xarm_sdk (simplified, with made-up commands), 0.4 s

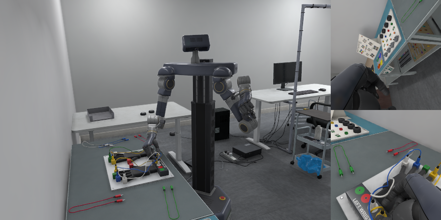R 530 -36 840, 10 51 -86, 98 -18 0, 8, tips 15 30 124, 15 63 125, 7 44 72, -10 40 64, -21 40 58. L 321 448 1075, 20 61 -76, -95 31 0, 11, tips 15 -28 125, 15 -65 125, 6 -44 74, -10 -41 66, -21 -39 60. Base. Camera 1606 674 1451, -83 -49 -25, -50 87 -4
right.set_servo_cartesian([530.3, -36.1, 840.4, 179.8, -31.0, 79.6])
right.set_gripper_position(72)
right.move_thumb(15.4, 30.3, 124.4)
right.move_index(15.5, 63.3, 125.2)
right.move_middle(6.7, 43.6, 72.2)
right.move_ring(-10.2, 40.3, 63.7)
right.move_little(-21.3, 39.6, 57.6)
left.set_servo_cartesian([320.6, 447.5, 1075.0, 179.8, 40.2, -108.0])
left.set_gripper_position(100)
left.move_thumb(14.9, -28.2, 124.6)
left.move_index(15.1, -65.5, 125.4)
left.move_middle(6.4, -43.7, 74.1)
left.move_ring(-9.8, -40.6, 65.8)
left.move_little(-21.1, -38.9, 59.7)
base.move(0.0, 0.0, 0.0)

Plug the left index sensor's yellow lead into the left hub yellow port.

right.set_servo_cartesian([529.6, -38.8, 845.4, 179.9, -30.9, 79.6])
right.set_gripper_position(104)
right.move_thumb(15.2, 28.1, 124.3)
right.move_index(15.4, 65.9, 125.0)
right.move_middle(5.7, 43.5, 74.8)
right.move_ring(-10.2, 40.6, 65.8)
right.move_little(-21.3, 38.7, 58.9)
left.set_servo_cartesian([320.9, 447.7, 1074.6, 179.8, 40.2, -108.0])
left.set_gripper_position(102)
left.move_thumb(14.9, -27.7, 124.9)
left.move_index(14.7, -65.1, 125.4)
left.move_middle(6.4, -43.8, 74.0)
left.move_ring(-9.9, -40.7, 65.5)
left.move_little(-21.3, -39.3, 59.3)
base.move(0.1, 0.2, 0.0)
